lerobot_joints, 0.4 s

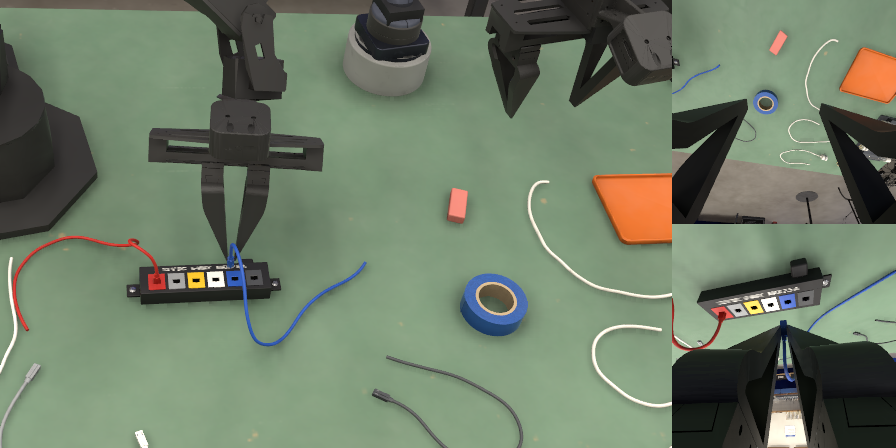R joints 64 -7 140 -45 51 114, 273 -284 860, 53 -16 -83, 33 95 2, 5. L joints 65 40 35 -3 105 64, 288 -5 995, 4 2 -100, 1 100 2, 66. Camera 808 -504 1528, -59 35 -73, 37 92 15
{"right_j1.pos": 64.5, "right_j2.pos": -7.1, "right_j3.pos": 139.9, "right_j4.pos": -44.7, "right_j5.pos": 51.2, "right_j6.pos": 114.0, "right_grip.pos": 8, "left_j1.pos": 65.4, "left_j2.pos": 39.5, "left_j3.pos": 35.5, "left_j4.pos": -2.6, "left_j5.pos": 105.1, "left_j6.pos": 64.3, "left_grip.pos": 100}

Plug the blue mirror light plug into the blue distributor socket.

{"right_j1.pos": 72.7, "right_j2.pos": -1.5, "right_j3.pos": 143.9, "right_j4.pos": -60.0, "right_j5.pos": 53.6, "right_j6.pos": 130.1, "right_grip.pos": 0, "left_j1.pos": 65.4, "left_j2.pos": 39.5, "left_j3.pos": 35.5, "left_j4.pos": -2.6, "left_j5.pos": 105.1, "left_j6.pos": 64.3, "left_grip.pos": 100}
